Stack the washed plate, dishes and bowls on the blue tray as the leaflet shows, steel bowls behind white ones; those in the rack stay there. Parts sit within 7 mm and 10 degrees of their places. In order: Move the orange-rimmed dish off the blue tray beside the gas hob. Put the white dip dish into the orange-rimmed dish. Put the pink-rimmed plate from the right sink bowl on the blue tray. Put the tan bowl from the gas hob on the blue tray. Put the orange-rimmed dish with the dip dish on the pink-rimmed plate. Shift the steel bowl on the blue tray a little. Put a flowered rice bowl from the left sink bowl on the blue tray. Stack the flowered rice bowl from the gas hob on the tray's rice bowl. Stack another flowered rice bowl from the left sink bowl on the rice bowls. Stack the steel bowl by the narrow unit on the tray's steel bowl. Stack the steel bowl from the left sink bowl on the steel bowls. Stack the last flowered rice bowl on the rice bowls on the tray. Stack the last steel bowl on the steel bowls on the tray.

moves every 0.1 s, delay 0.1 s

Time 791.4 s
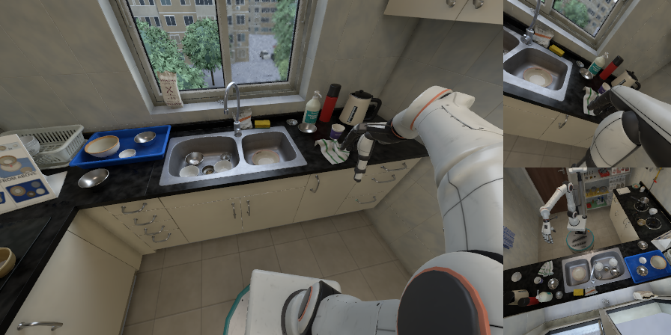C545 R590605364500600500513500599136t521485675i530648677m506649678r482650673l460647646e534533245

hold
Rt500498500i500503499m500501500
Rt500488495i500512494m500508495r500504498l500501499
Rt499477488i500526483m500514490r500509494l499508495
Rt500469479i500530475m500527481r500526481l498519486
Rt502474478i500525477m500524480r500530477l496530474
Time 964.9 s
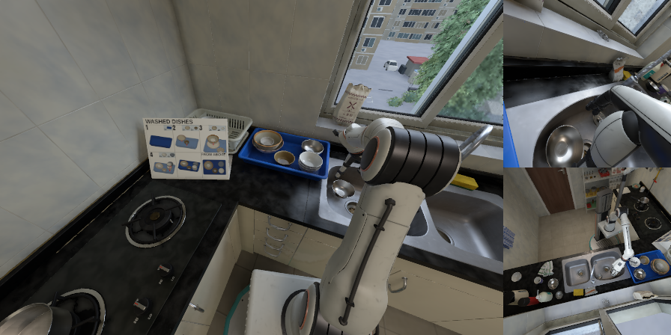C545 R628661398499600500598501519136t521487676i534645678m509645678r486557594l470555584e560548301

R501529498500501499500
R500515499
hold
R499499499
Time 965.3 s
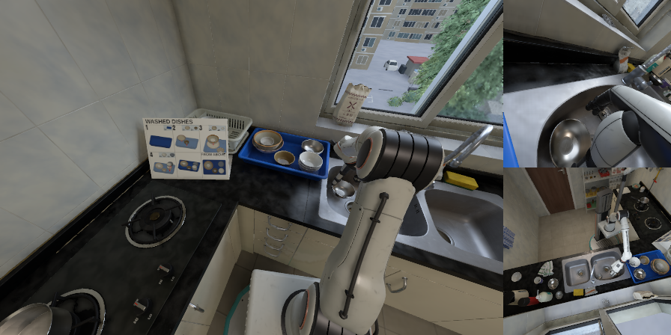C545 R628672397500600500599500517136t521487676i534645678m509645678r486557594l470555584e562552307

hold
hold
hold
R500509499
R499520498
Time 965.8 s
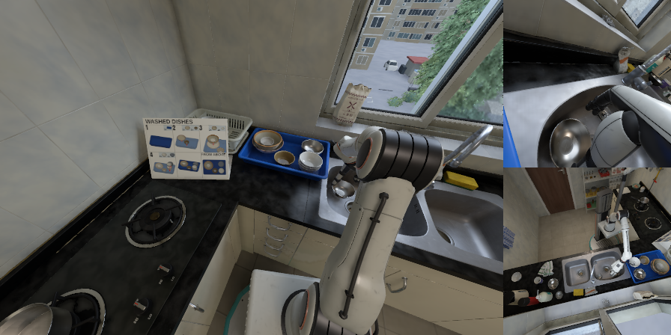C545 R628672397500600500598500517136t521487676i534645678m509645678r486557594l470555584e562552307

R499528497
R499528498500501500500
R499522499
R499515499
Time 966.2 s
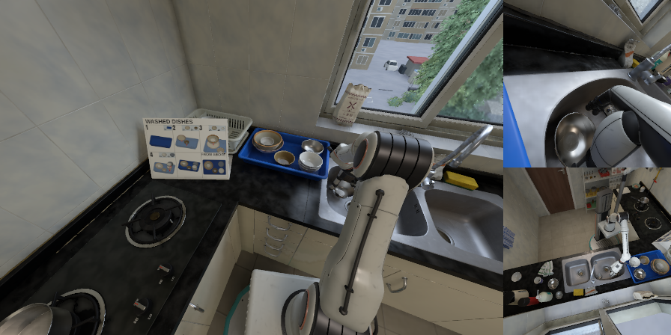C545 R628683397500600499599500517136t521487676i534645678m509645678r486557594l470555584e564556311

R500506499
R500501499
hold
hold
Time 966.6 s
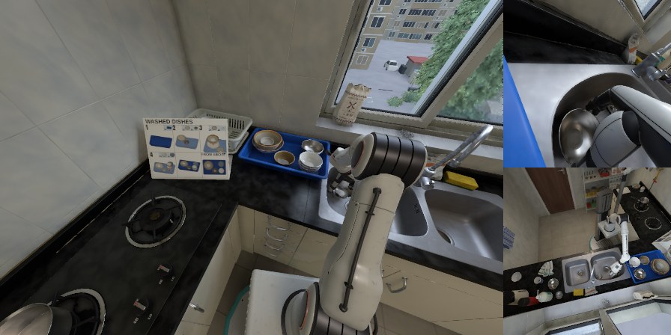C545 R628687397500600500599500517136t521487676i534645678m509645678r486557594l470555584e565558313

Rt500506501i500497500m500496500
hold
Rt500505500i500497499m500496499
Rt500503500i500497500m500496500
Rt500503500i500496500m500495500
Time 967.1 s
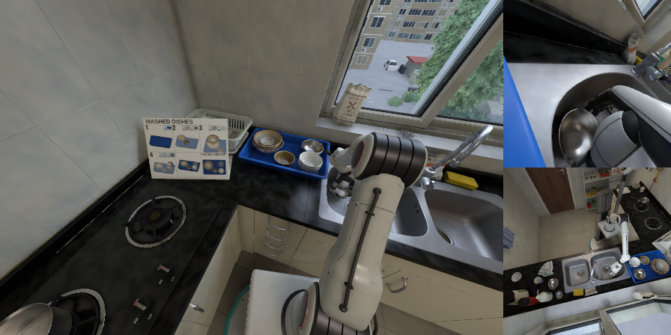C545 R628687397500600500599500517126t521494677i534641678m509641678r486557594l470555584e565558313

Rt500504500i500495500m500494500
Rm500495500
Rt500503500i500496500m500495500
Rt500502500i500499500m500499500
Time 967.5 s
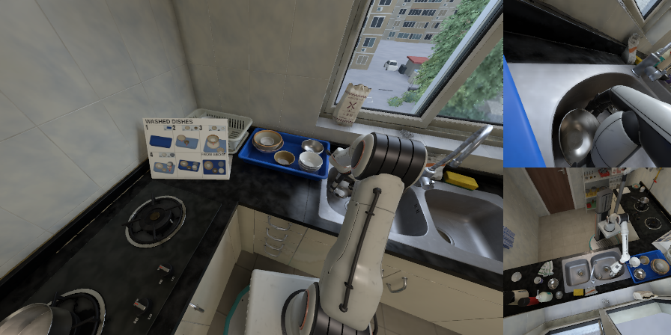C545 R628687397500600500599500517118t521497677i534636678m509635678r486557594l470555584e565558313

Rt500508501i500497501m500497500r500500497l500500498
Rt500515502i499495501m500494500r500500496l501500496
Rt500516502i499493501m500493500r500500496
R500493499i499492501m500491500r500500496l501501496
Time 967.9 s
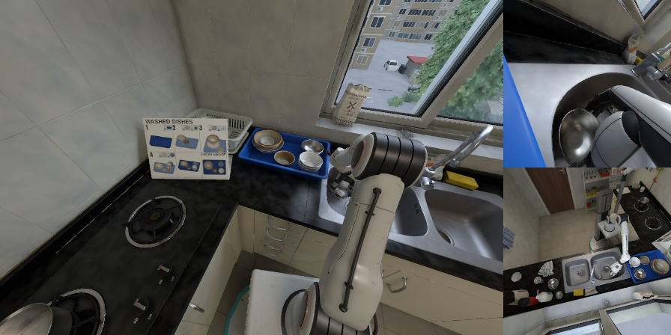C545 R628687397500600500599500517115t521499677i534635678m509635678r486557591l470556582e565558313

R500482500r500500496l501501496
R500468500r500501496
R500455500t500515501r500501496l500501497
R500448499m500492500r500501496l500501497
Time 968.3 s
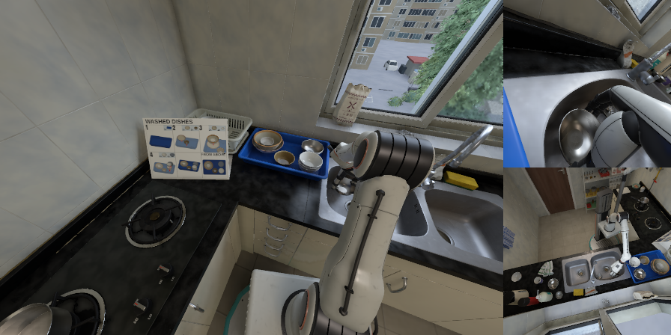C545 R628678397500600500599500516114t521499677i534635678m509634678r486557586l471557577e563555310

R500446499
R500447500r499501497l500501497
R499446501
R496446504r499502498
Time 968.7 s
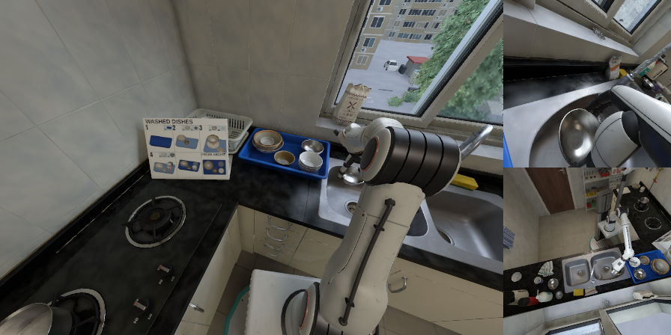C545 R628655397500600500599500516114t521499677i534635678m509634678r486558582l470558574e560548301

R492447508500499500500r500502498l500501499
R485452515500498500500
R478458522499497500500i500493501r500502499
R473469528499496500500
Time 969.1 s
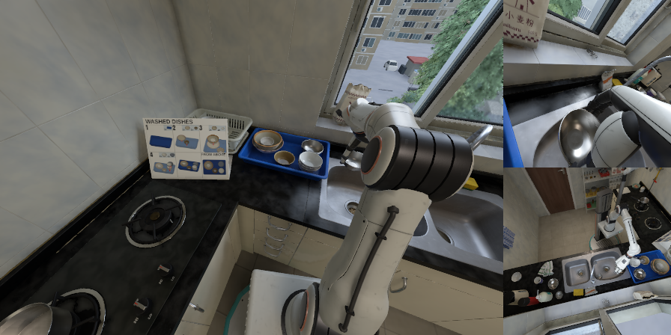C545 R623633402500600501598500518114t521499677i534635678m509634678r486560580l469559572e556544297

R468478534500496500500
R464486536500496501500
R464493537500495501500
R464497538501495500500
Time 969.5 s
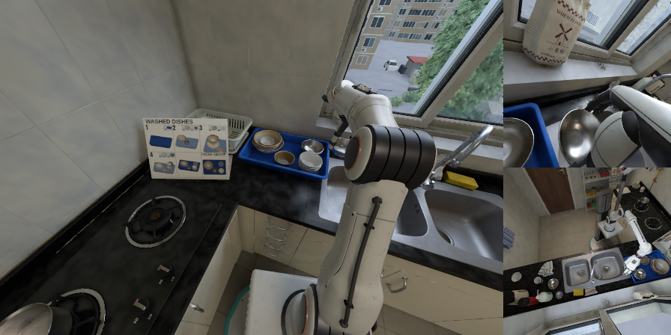C545 R609625416500600499597500524114t521499677i534635678m509634678r486561580l469559572e553548303

R463500538501495500500
R464502536501496500500
R465504536501496500500
R471507529501496501500
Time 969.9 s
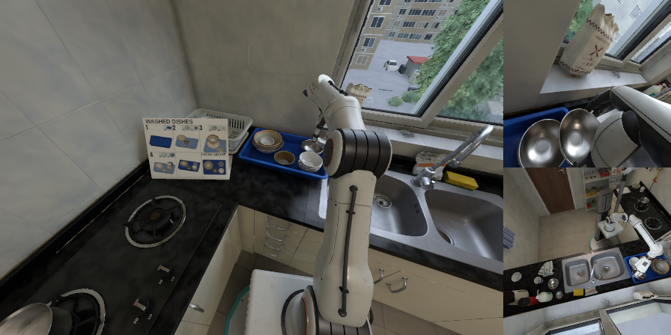C545 R593625433501600500595500530114t521499677i534635678m509634678r486561580l469559572e549556315

R481511519501497501500
R490509510
R496504504
hold
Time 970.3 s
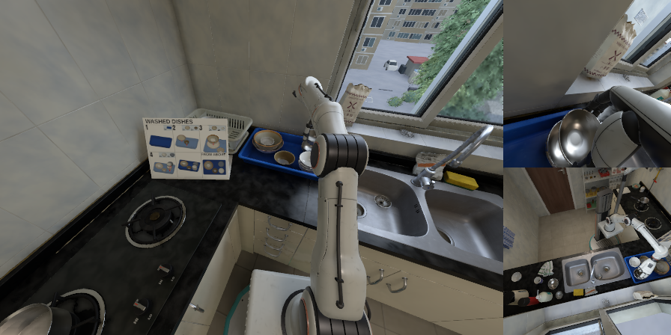C545 R585629441500600500594500533114t521499677i534635678m509634678r486561580l469559572e546564322

hold
hold
hold
hold
R502499498
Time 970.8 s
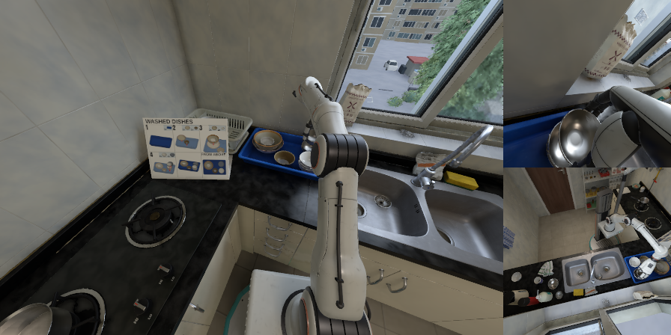C545 R585629441500600500594500534114t521499677i534635678m509634678r486561580l469559572e546564322

hold
R501498499
hold
hold
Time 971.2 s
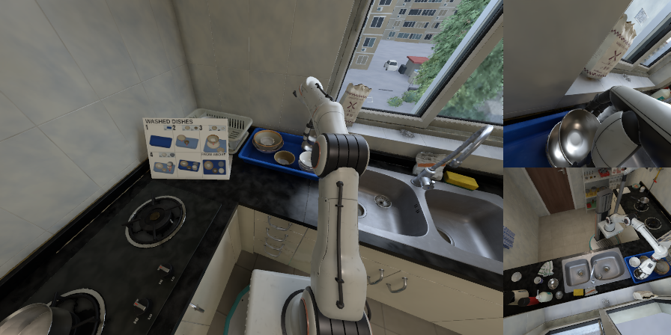C545 R586629441500600500594500533114t521499677i534635678m509634678r486561580l469559572e547564322

R498511500
R496523501
R496529501
R499528499
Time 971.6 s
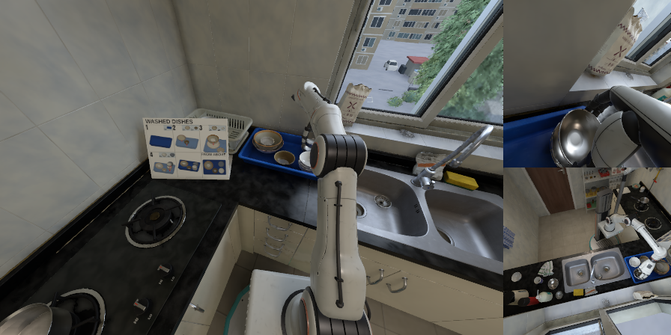C545 R585636442500600500594500533114t521499677i534635678m509634678r486561580l469559572e546565323

R500521499
R501512499
R500504498
R500501498
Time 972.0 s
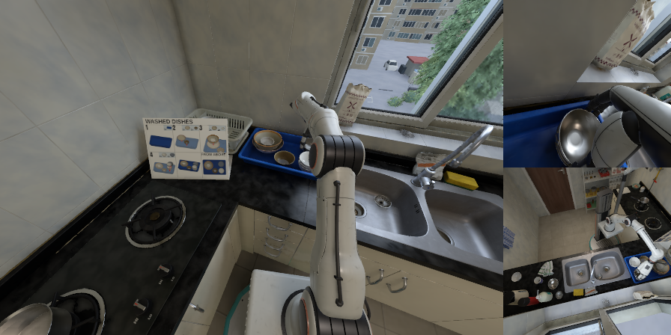C545 R585644442500600500594500534114t521499677i534635678m509634678r486561580l469559572e546566324

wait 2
Rt501507501i499496500m500496500
Rt500501500i500500501m500499500
Rt500499500i500501500m500501500
Rt500499500i500502500m500502500
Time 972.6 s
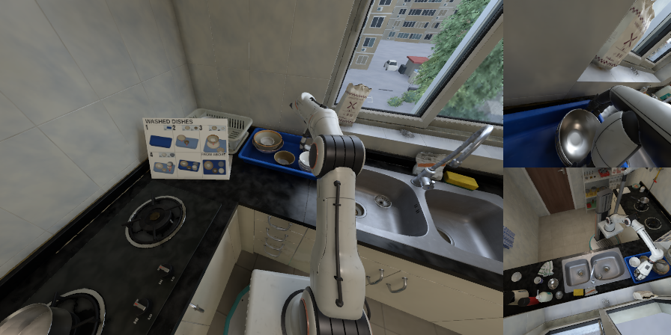C545 R585644442500600500594500534116t521498677i534636679m509635678r486561580l469559572e546566324

Rt500498500i500502500m500502500
Rt500498500i500503500m500503500
Rt500494500i500506500m500508500r500499502l501498503
Rm500507500r500497509l501496505
